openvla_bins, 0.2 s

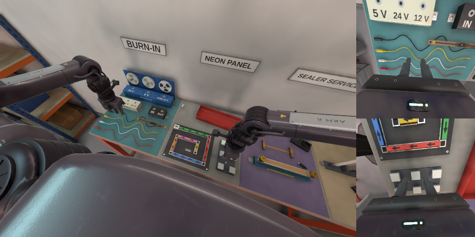R 235 168 596, 0 54 84, 33 -80 51, 42. L -335 -34 678, 0 54 84, 95 27 -17, 26. Base. Camera 1474, 0 -54 -84

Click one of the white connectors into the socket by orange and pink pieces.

128 131 134 128 128 128 97 128 128 128 128 128 128 60 128 128 128
